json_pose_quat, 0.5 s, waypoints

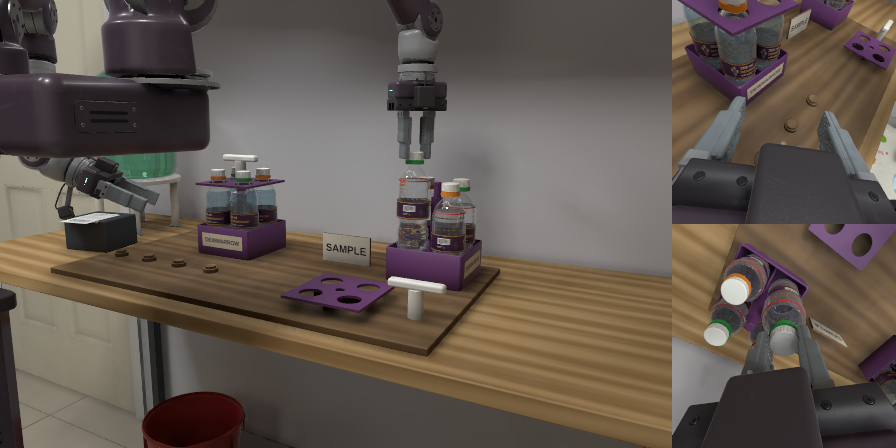R 528 -334 250, 0 1 -100, -67 74 0, 29. L 366 185 143, 48 -77 -42, -85 -53 1, 80. Base. Camera -399 -682 315, 86 47 -20, 48 -88 0
{"right": {"position": [0.528, -0.334, 0.250], "rotation": [0.002, -0.362, 0.932, 0.003], "gripper": 0.029}, "left": {"position": [0.366, 0.185, 0.143], "rotation": [0.261, 0.739, -0.406, 0.469], "gripper": 0.080}, "base": [0.000, 0.000, 0.000]}

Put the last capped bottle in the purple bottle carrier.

{"right": {"position": [0.528, -0.334, 0.198], "rotation": [0.003, -0.362, 0.932, 0.002], "gripper": 0.021}}
